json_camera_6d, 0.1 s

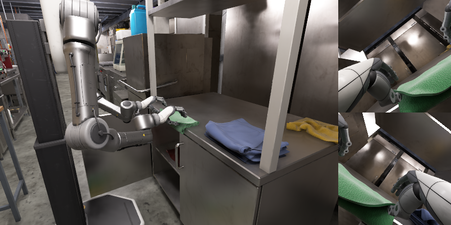R 60 36 1043, 72 41 56, 49 -87 1, 35, tips 14 25 134, 25 76 135, 6 77 135, -11 77 131. L -42 -28 1235, 74 42 53, -50 86 1, 34, tips 14 -26 134, 25 -76 136, 7 -76 135, -11 -77 132. Base. Camera 1280, -2 -95 -32
{"right": {"position": [0.060, 0.036, 1.043], "rotation": [-0.494, -0.269, 0.827, 0.491, -0.871, 0.010], "gripper": 0.035, "thumb": [0.014, 0.025, 0.134], "index": [0.025, 0.076, 0.135], "middle": [0.006, 0.077, 0.135], "ring": [-0.011, 0.077, 0.131]}, "left": {"position": [-0.042, -0.028, 1.235], "rotation": [0.450, 0.275, -0.850, -0.504, 0.863, 0.012], "gripper": 0.034, "thumb": [0.014, -0.026, 0.134], "index": [0.025, -0.076, 0.136], "middle": [0.007, -0.076, 0.135], "ring": [-0.011, -0.077, 0.132]}, "base": [0.000, 0.000, 0.000]}

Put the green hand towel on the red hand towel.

{"right": {"position": [0.046, 0.035, 1.035], "rotation": [-0.494, -0.269, 0.827, 0.490, -0.872, 0.009], "gripper": 0.054, "thumb": [0.012, 0.014, 0.134], "index": [0.025, 0.087, 0.135], "middle": [0.006, 0.087, 0.135], "ring": [-0.011, 0.088, 0.131]}, "left": {"position": [-0.055, -0.028, 1.228], "rotation": [0.450, 0.275, -0.850, -0.504, 0.863, 0.012], "gripper": 0.053, "thumb": [0.012, -0.015, 0.134], "index": [0.025, -0.086, 0.136], "middle": [0.007, -0.087, 0.135], "ring": [-0.011, -0.087, 0.132]}, "base": [0.000, 0.000, 0.000]}
